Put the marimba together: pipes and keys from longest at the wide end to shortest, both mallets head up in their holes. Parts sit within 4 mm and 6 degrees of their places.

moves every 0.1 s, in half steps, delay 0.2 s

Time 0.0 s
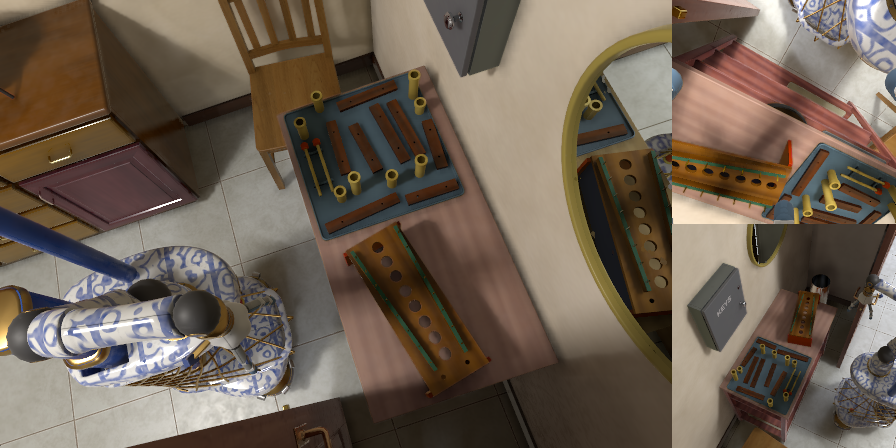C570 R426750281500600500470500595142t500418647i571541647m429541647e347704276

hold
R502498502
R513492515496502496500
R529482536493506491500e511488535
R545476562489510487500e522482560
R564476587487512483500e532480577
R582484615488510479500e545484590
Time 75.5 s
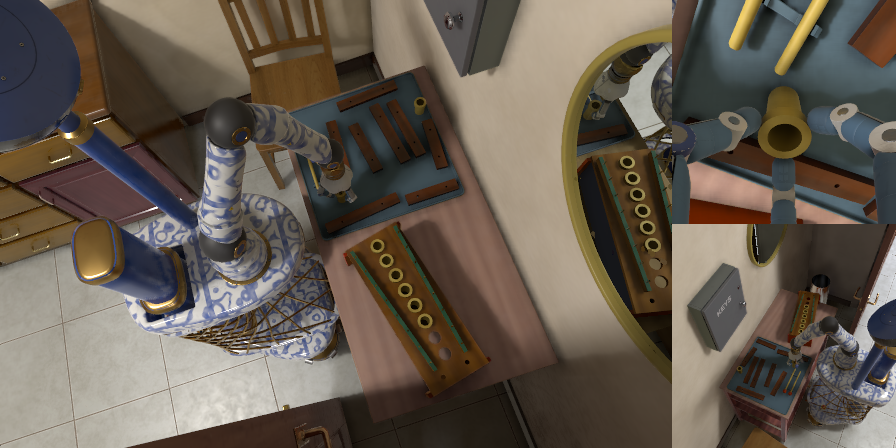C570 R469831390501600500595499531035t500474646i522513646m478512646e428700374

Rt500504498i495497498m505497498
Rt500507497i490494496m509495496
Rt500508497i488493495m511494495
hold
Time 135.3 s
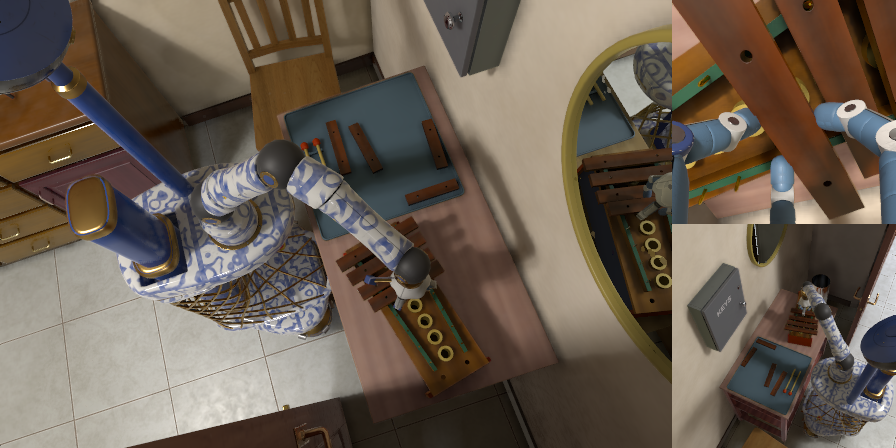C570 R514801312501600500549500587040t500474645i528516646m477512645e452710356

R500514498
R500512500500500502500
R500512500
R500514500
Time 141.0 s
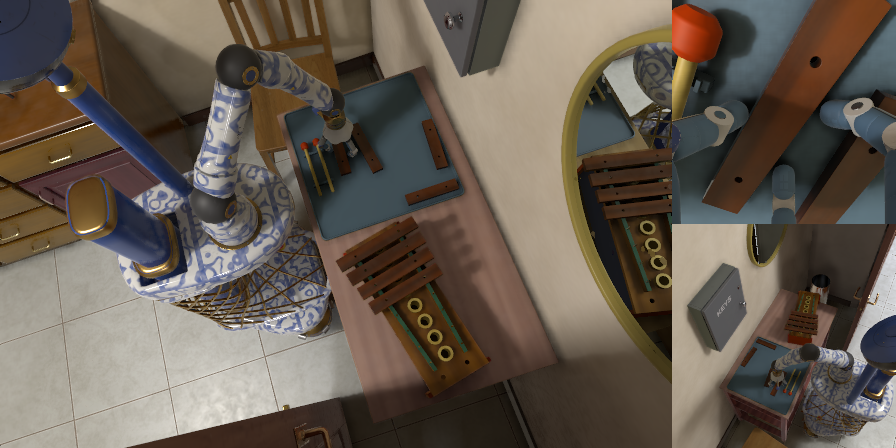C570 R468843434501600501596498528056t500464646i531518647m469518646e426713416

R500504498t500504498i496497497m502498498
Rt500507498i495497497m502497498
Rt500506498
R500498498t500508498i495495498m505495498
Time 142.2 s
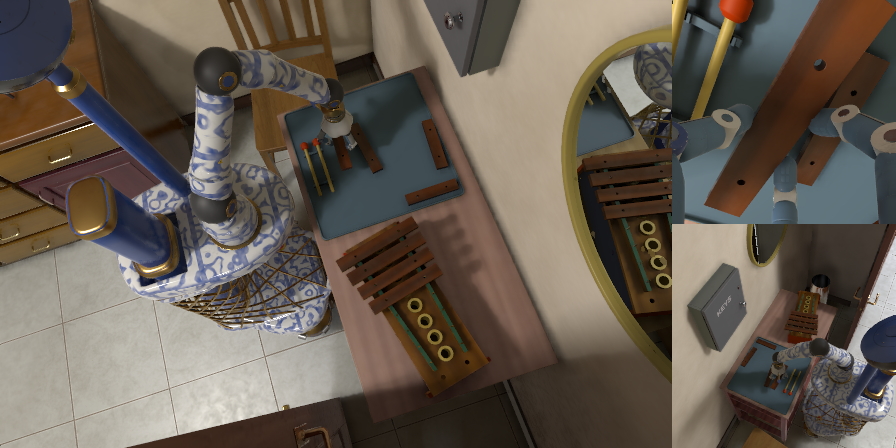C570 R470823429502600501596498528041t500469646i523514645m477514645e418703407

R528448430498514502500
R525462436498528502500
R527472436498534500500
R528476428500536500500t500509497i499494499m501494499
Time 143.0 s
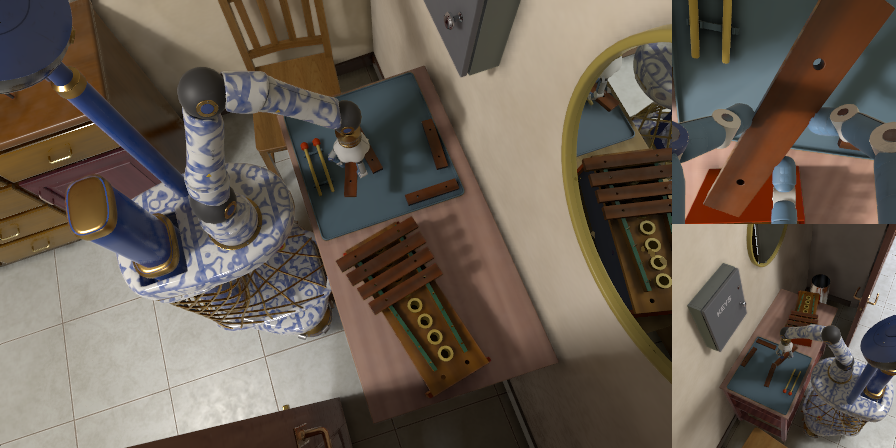C570 R482804398501600501600499494041t500468647i523514646m477514645e416694388

R540486399500530500500e529508494
R540488399500528500500i500494499
R538488401498528500500
R538488399498528500500
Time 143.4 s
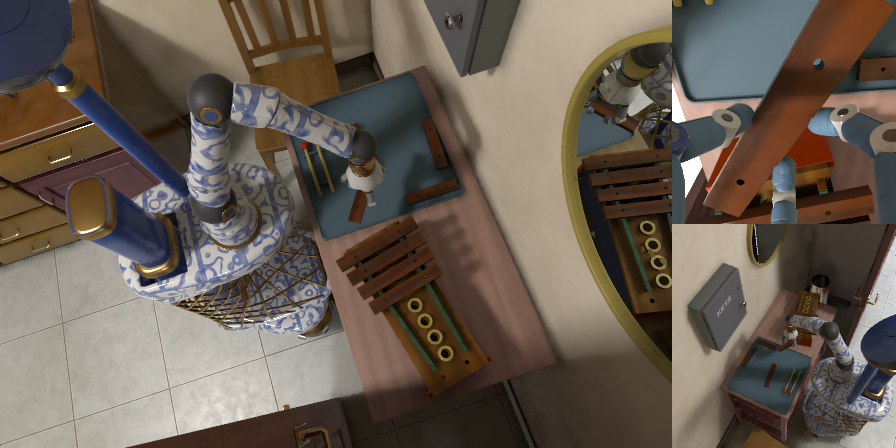C570 R490801376501600501596499471041t500468647i523514646m477514645e421694385

R540488399500528500500t500508497i494496497m505497498
R540488401500528500500
R540488399498528500500
R538488399498528500500
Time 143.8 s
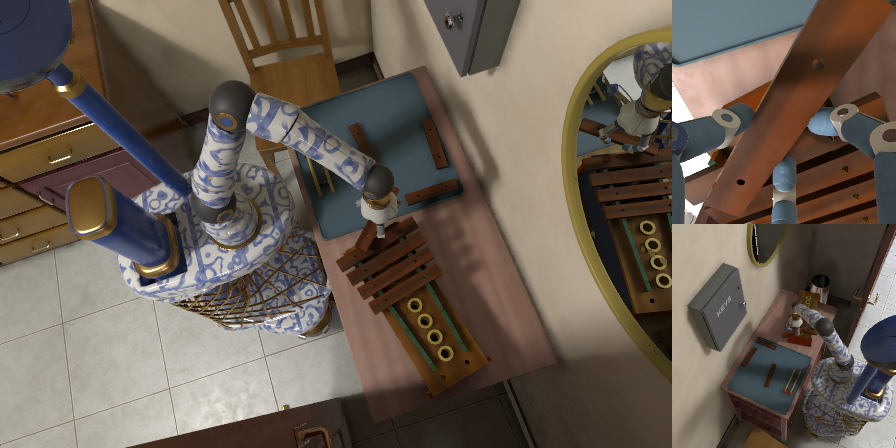C570 R498798354501600501587500451040t500468646i522514645m478514645e431697382

R538488399500528500500t500508498i497495499m502495499e560532475
R540488401500530500500e561536471
R540488401498530500500e557540460
R538488403498528498500e552540454
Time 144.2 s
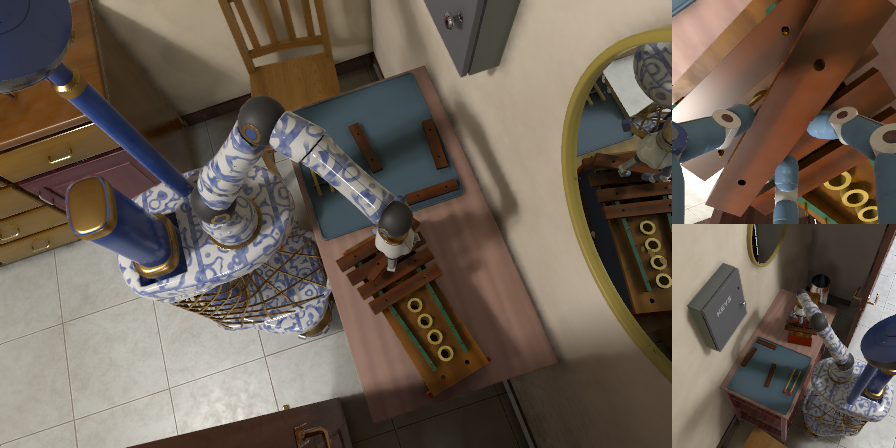C570 R507796332500600501575501434039t500469646i521514645m479515645e443704377

R531492416500532498500
R525498432500532498500i498494499m502494499
R525512434500522500500
R525526434498510500500i496496498m503496498
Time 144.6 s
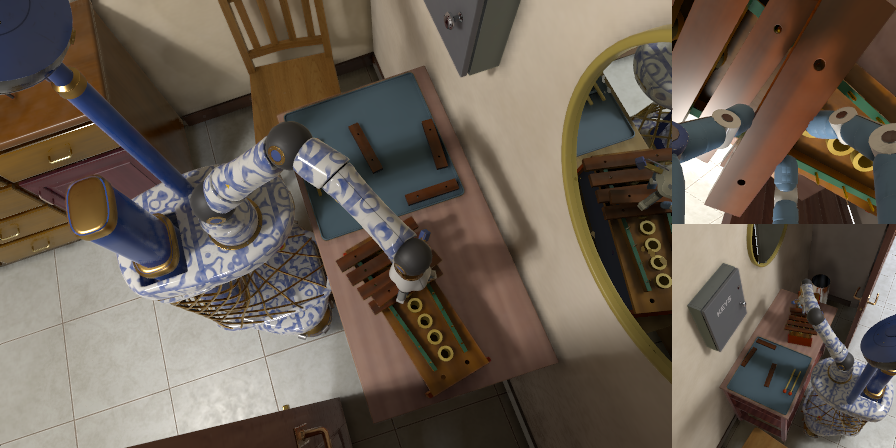C570 R515794311500600501555501416039t500468646i521514645m479514645e457714365

R518532453
R508530481
R502518496500500498500
hold
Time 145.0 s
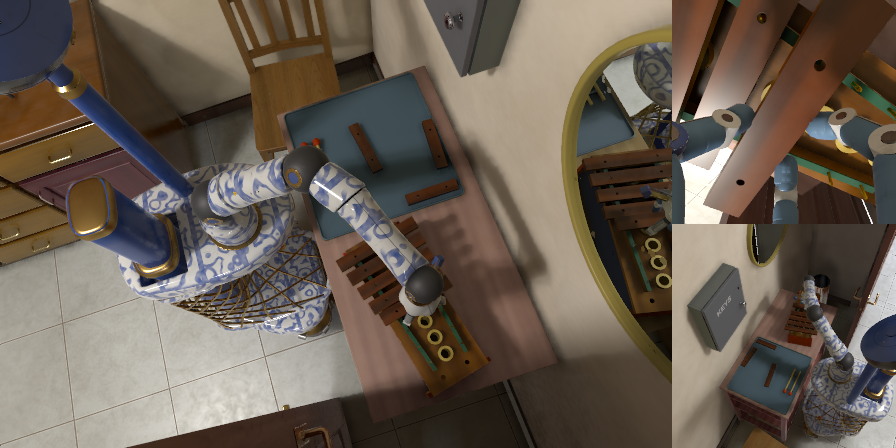C570 R518799301499600500551501414038t500468646i520514645m479514645e463721358

Ri498495499
hold
hold
hold
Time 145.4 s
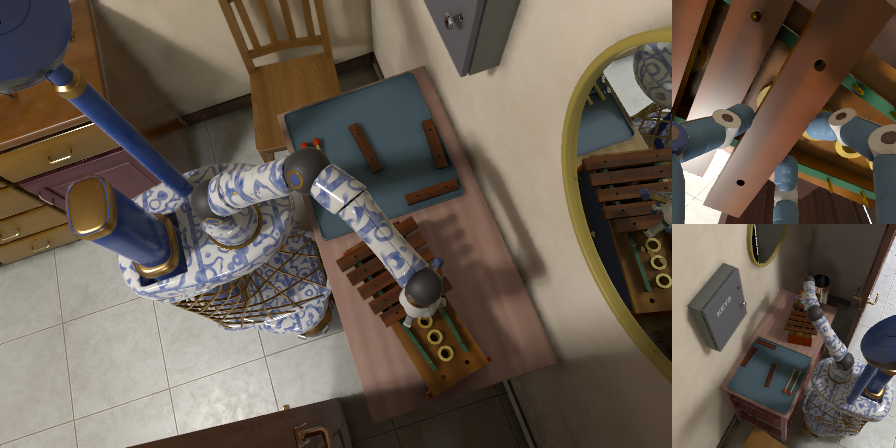C570 R519801301500600501551500414038t500468646i520514645m479514645e463722358

R498506498502500500500
R496512496504498498500
R498514496
R500514498502500500500
R500514500
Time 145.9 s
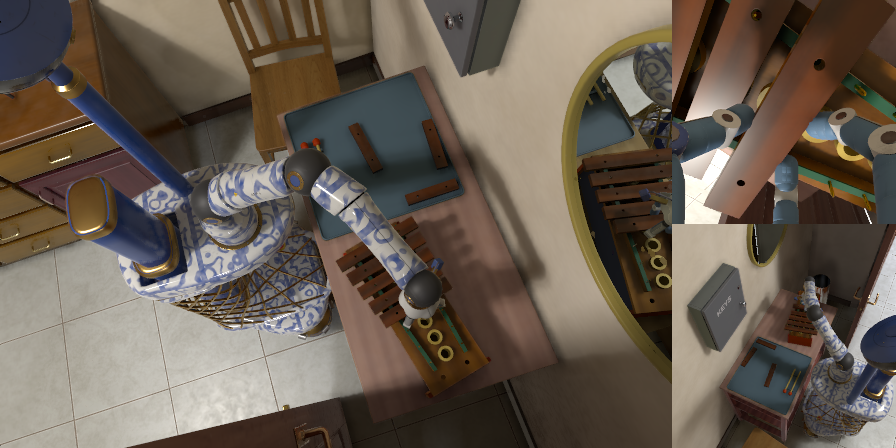C570 R518803301501600502552502414038t500468646i520514645m479514644e463722357

R500512500
R498510500
R498510500
R500506500i498494498m502496499
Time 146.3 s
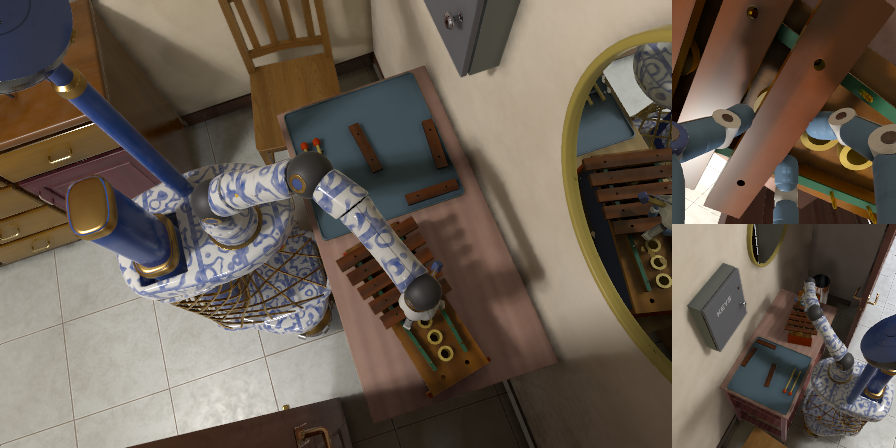C570 R518805301500600503551502414038t500468646i520514645m479514644e464723356

R500502500
hold
Ri497496499
Rt500506498i498497499m502497499
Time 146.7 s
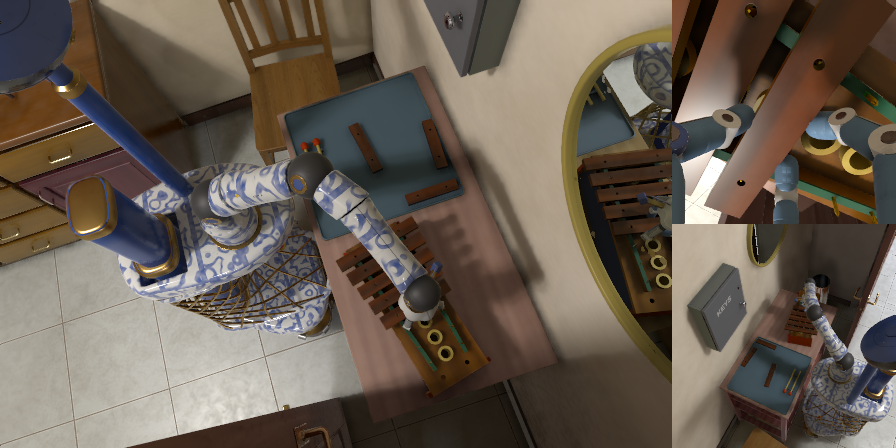C570 R518807301500600503551502414038t500469646i520514645m479514645e464724356

Rt500502500i499499500m501499500
Rt500499500i501500500m499500500
R502498498t500499500m499500500
R502492496t500498500i502500500m498501500
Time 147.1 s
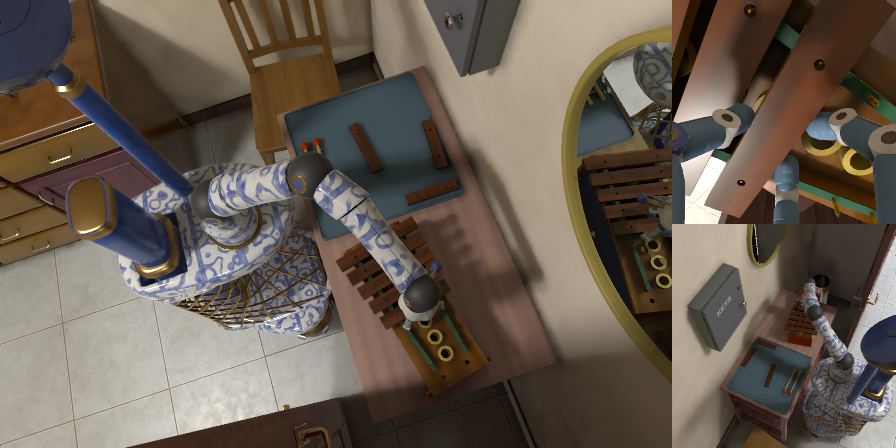C570 R518807301500600503551502414039t500468647i520515645m479515645e464724356

R500478500t500498500i503501500m497501500
R497466510i502501500m498501500
R493462538500496500500t500493500i509505501m492504501e483474533
R487466561500492500500t500495500i510504501m491504501e476466550
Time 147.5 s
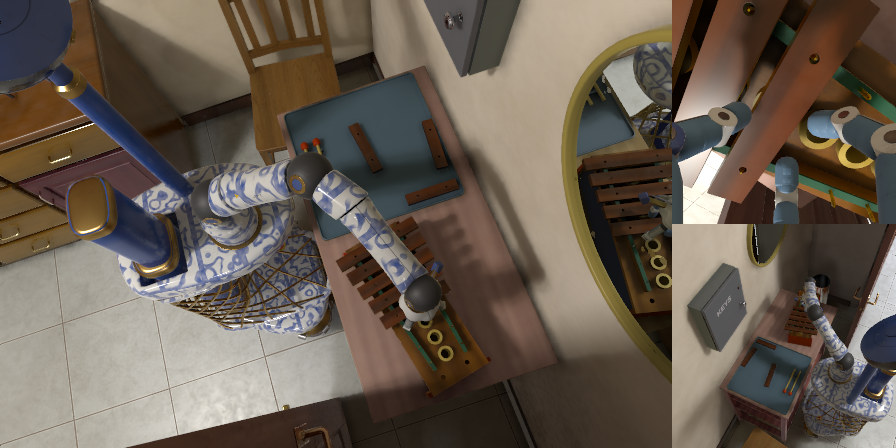C570 R518804301501600503551502414044t500465647i522515645m477516645e464723356

R487478567500480500500i510503501m491503501
R485490561498470500500
R482498575500466500500m496501501
R478500597500466500500
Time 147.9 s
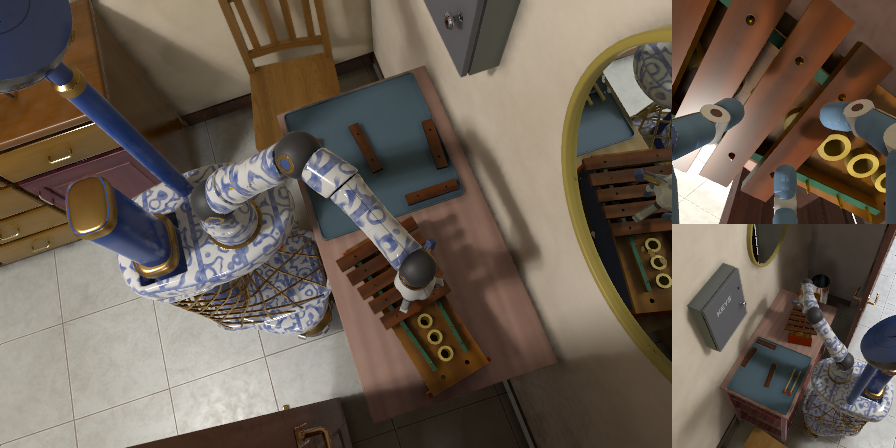C570 R516798313501600503560502420060t500460647i532519646m468519646e459716364

R475500606498466500500
R477500607500466500500
R477500607500466502500
R475500606500466502500e455476541
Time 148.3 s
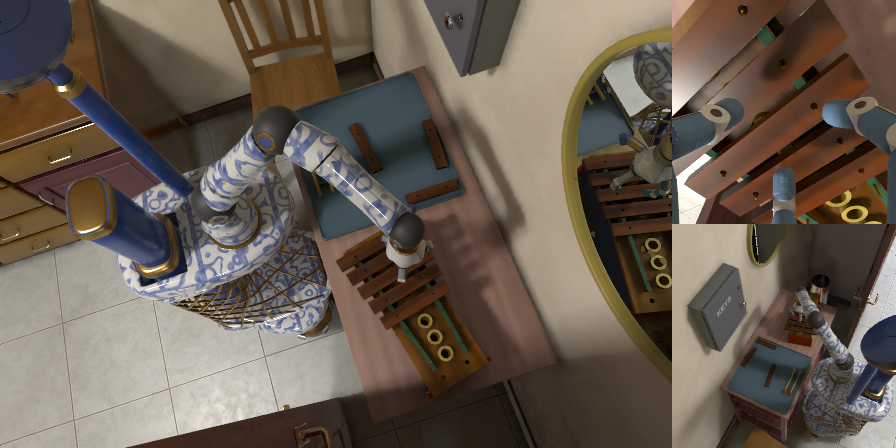C570 R511798333501600502578500438063t500460647i534519646m466520647e450708374

R476500604500466500500e455480537
R476502604500466500500
R478502605500466500500
R477502607500466500500
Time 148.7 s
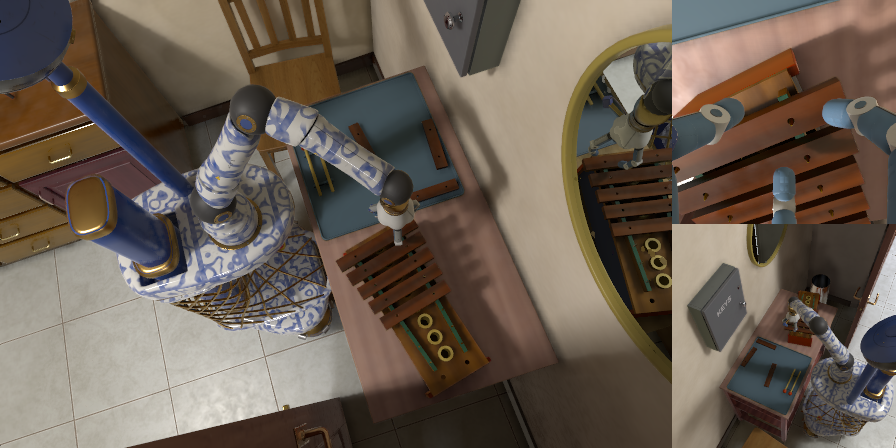C570 R506799356501600501592500460063t500460647i534519646m466520647e439702382

R475502606500466500500
R475500606500466500500
R476502604500466500500
R478504601500466500500
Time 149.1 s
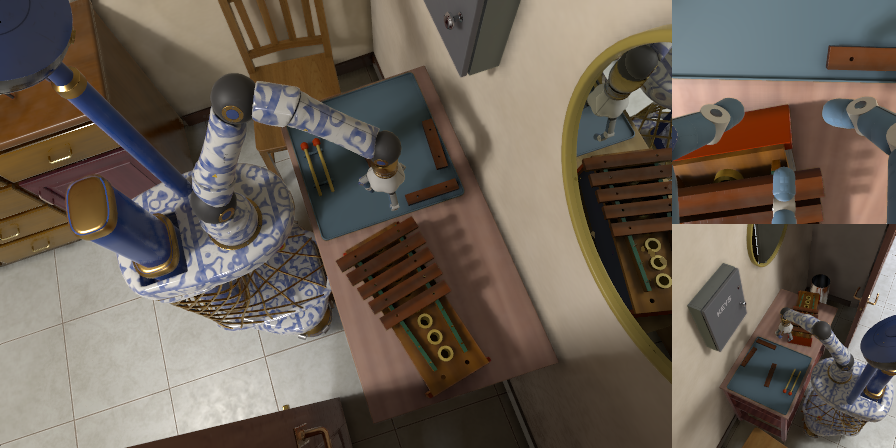C570 R501799379501600501599499485063t500460647i534519646m466520647e431699387

R481508591500464500500
R482512581500462500500e492506525
R484514569502462500500e494506524
R485514561502464500500
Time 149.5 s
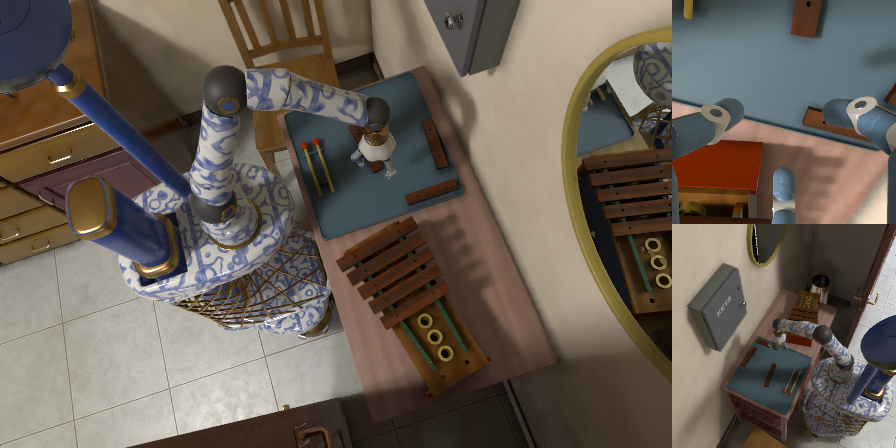C570 R497800400501600500599499512063t500460647i534519646m466520647e426699392

R488518555500464500500
R488522555500468500500
R485538567500480500500
R482556577
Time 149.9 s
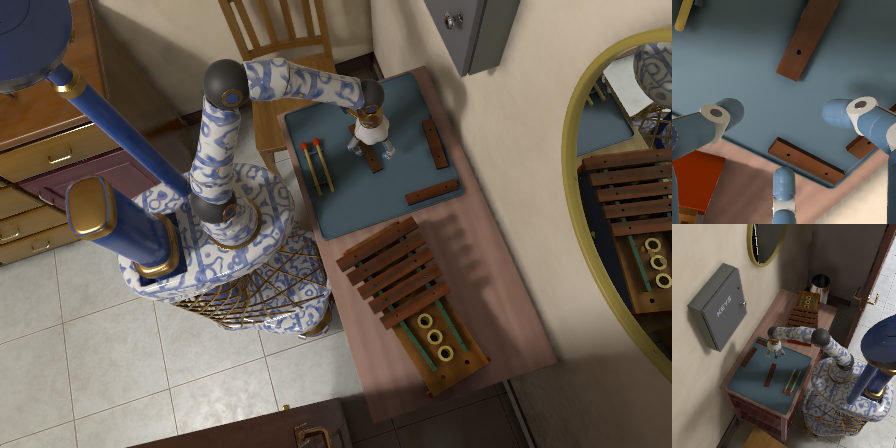C570 R494805415501600500591499541063t500460647i534519646m466520647e425701398

R484572573
R487584559
R491590539
R494586524
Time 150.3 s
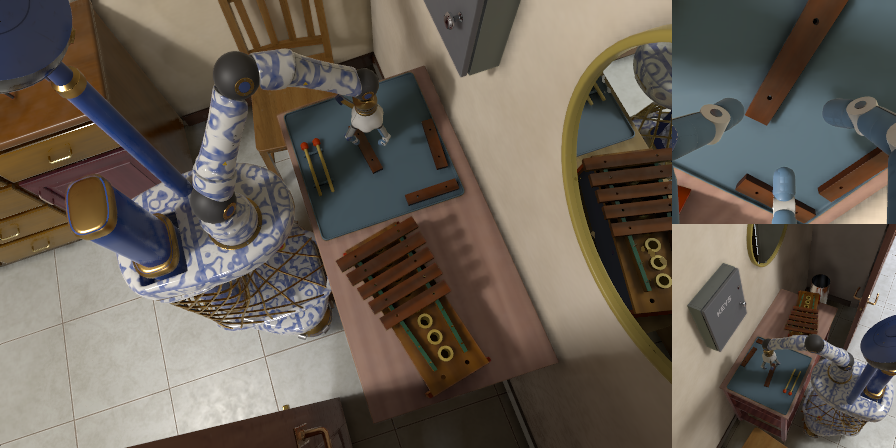C570 R491820430501600500590499544063t500460647i534519646m466520647e429709408

R497566510
R498544502
R498522500
hold
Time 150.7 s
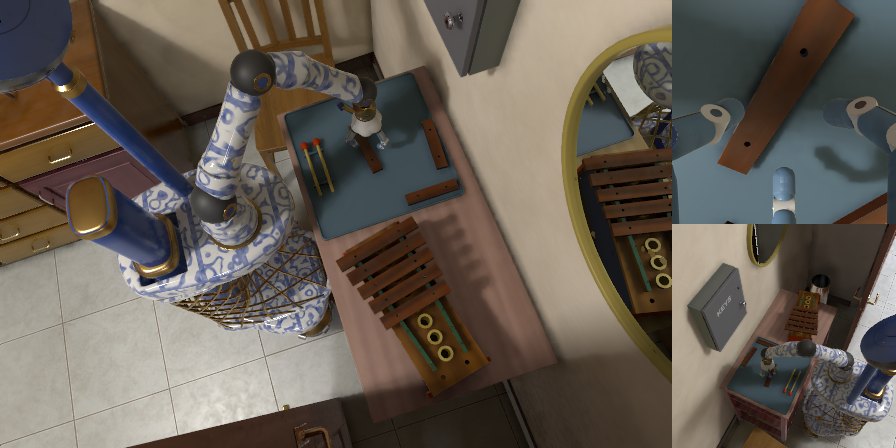C570 R490834433501600500590499544063t500460647i534519646m466520647e433715413

hold
R500498498
hold
hold
R500514500
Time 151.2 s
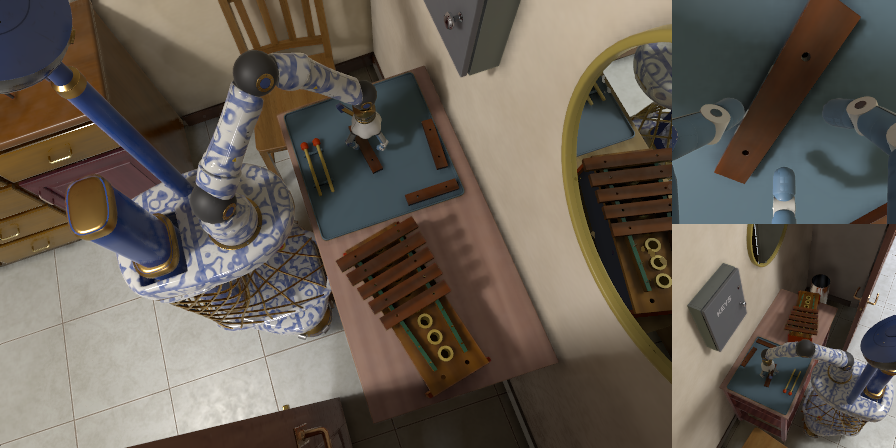C570 R490835433501600500590499544063t500460647i534519646m466520647e434716414

R500528498e507518513
R500532498
R500526500t500503500i498499501m502498500
R500520500t500506500i496498501m504497500
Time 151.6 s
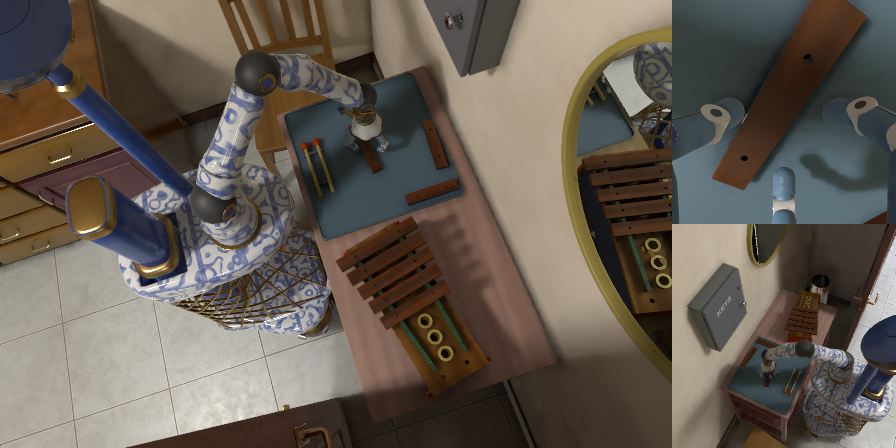C570 R490838433501600500590499544063t500460647i534519646m466520647e435718415

R500512500t500508500i494497500m507496500
R498506498t500511500i490494500m510494500
Rt500502499i498499499m502499499
Rt500506498i493496498m506497498
